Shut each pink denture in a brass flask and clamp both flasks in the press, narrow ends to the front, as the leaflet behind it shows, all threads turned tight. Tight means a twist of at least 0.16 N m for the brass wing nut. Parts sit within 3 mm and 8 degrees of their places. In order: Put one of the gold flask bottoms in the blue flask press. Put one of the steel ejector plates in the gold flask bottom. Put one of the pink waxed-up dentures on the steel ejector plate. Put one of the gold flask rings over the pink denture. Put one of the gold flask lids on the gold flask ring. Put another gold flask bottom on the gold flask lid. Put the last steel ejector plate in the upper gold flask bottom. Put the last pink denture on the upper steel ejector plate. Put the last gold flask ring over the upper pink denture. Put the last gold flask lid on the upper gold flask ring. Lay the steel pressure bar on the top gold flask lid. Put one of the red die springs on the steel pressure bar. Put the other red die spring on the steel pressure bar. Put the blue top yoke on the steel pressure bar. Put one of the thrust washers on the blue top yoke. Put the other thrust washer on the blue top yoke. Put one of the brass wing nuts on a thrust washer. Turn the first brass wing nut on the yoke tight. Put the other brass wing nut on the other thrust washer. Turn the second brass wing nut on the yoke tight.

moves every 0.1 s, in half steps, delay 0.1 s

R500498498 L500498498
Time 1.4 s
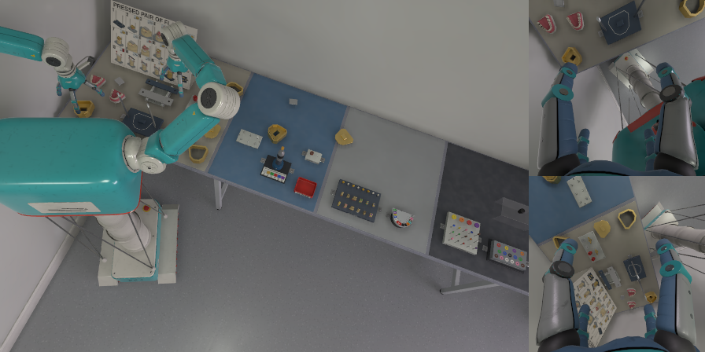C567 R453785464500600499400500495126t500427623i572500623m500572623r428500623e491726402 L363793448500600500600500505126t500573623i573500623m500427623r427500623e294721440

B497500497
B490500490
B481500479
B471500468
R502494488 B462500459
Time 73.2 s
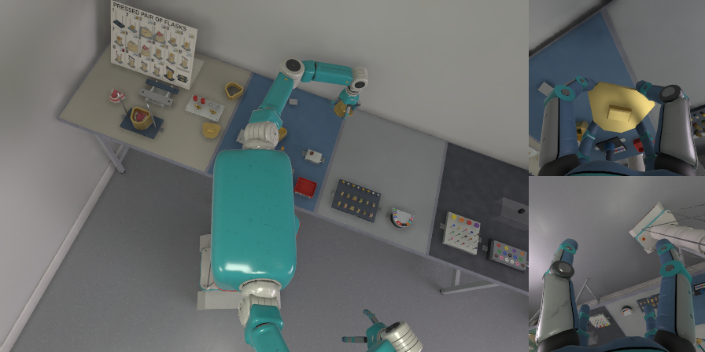C567 R605785245499600500498500600126t500427623i572500623m500572623r428500623e542726210 L622845487500600500600500497075t500543623i546500623m500454623r451500623e553786478

L462430540i466498491m499537489r537498491
L474446528i466498491m499537489r537498491
L484466516i466497491m499537489r537498491
Li466497491m499537489r537497491
Li466497491m499537489r537497491
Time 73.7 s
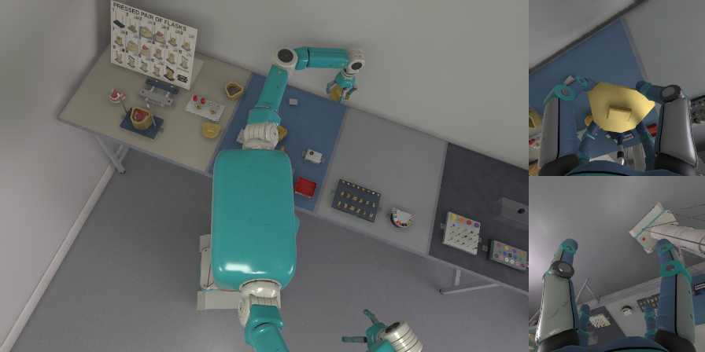C567 R605785245499600500498500600126t500427623i572500623m500572623r428500623e542726210 L615832495499600500600501497075t500543623i546500623m500454623r451500623e545775481

Li466497491m499537489r537497491
Li466497491m499537489r537497491
L498494500i466497491m499537489r537497491 B497500505
Li466496491m499537489r537497491 B487500519
Li466496491m499537489r537496491 B475499537
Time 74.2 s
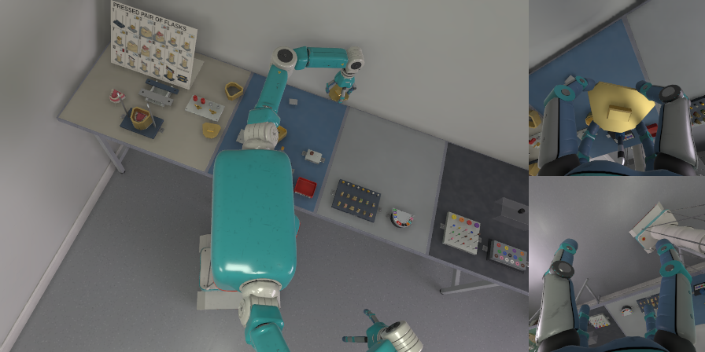C567 R606785246499600500497500600126t500427623i572500623m500572623r428500623e542726210 L613832496499600500600501498075t500543623i546500623m500454623r451500623e544775481

R486494500 L484490502i466496491m498537489r537496491 B468501542
R488494500 L486490500i466496491m498537489r537496490 B468503540
Li466496490m498537489r537496490 B475504539
L508500502i466496491m498537489r537496491 B486504530
Li466496491m498537489r537496491 B497503517
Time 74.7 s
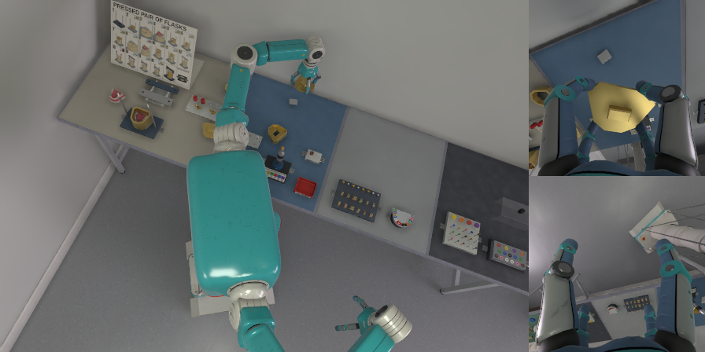C567 R601785256500600500484500599126t500427623i572500623m500572623r428500623e544726212 L574831505500600500599501512075t500542623i546500623m500454623r451500623e509775481

L506496496t500485497i466496491m498537489r537496491 B501503516
Li466495491m498537489r537496490 B502503523
Li466495491m498537489r537496490 B503504533
L492494502i466495491m498537489r537496490 B504505540
Li466495491m498537489r537495491 B505507548
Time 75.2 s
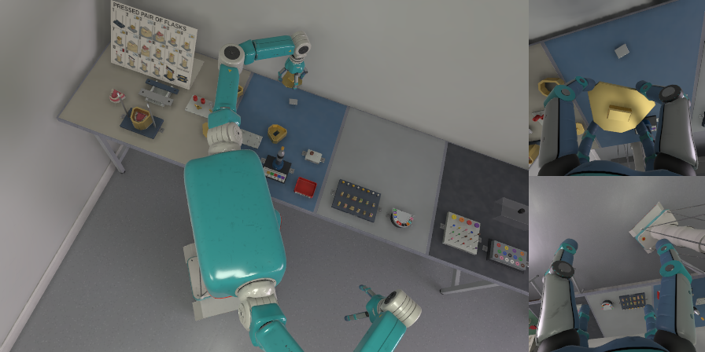C567 R609785265500600500474500597126t500427623i572500623m500572623r428500623e554726215 L559832510499600500598501521075t500543623i546500623m500454623r451500623e497775480

R504500500 L502496500i466495491m498537489r537495491 B507507556
L498496500i466495491m498537488r537495490 B508508561
Li466495491m498538488r537495490 B508510563
L498494500500500498500i467495491m498537488r537495490 B508512565
R500498500 Li467495491m498537489r537495490 B509514568
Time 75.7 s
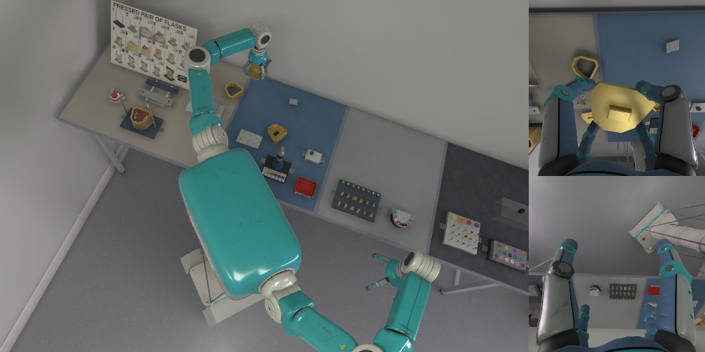C567 R626785292500600499452500588126t500427623i572500623m500572623r428500623e584726230 L518832518500600499590501544075t500543623i546500623m500454623r451500623e467775474

Li467495491m498537489r537495490 B509516569
R500498502 Lt500486497i467495491m498537489r537495490 B509517568
Li467495491m497537489r537495490 B509520563
Li467495491m497537489r537495490 B508522557
R500498498 Li467495491m497537488r537495490 B507524554
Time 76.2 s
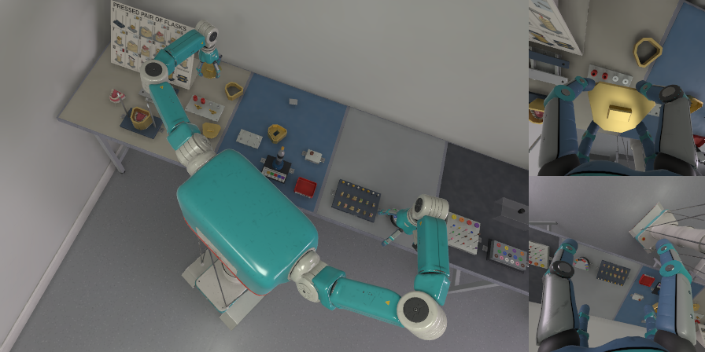C567 R639785332500600499427500569126t500427623i572500623m500572623r428500623e617725259 L468832514500600500572500569075t500543623i546500623m500454623r451500623e431775456

Li467494491m497537488r537495490 B506526548
Li467494491m497537488r537495490 B506528542
L502496500i467494491m497536489r537495490 B504530534
Li467494491m497536489r537494490 B503531527
R500498496 L502494500i467494491m497536489r537494490 B501533520
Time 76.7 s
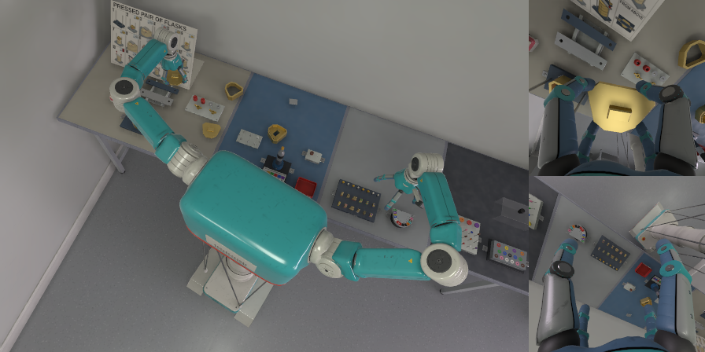C567 R641785363500600499414500551126t500427623i572500623m500572623r428500623e637725289 L433832502501600500555500584075t500543623i546500623m500454623r451500623e410775436

Lt500486498i467494491m497537489r537494490 B500534510
L504494500i467494491m497537489r537494490 B498535504
Li467494491m497537489r537494490
Li467494492m497537489r537494491
Li467494492m497537489r537494491
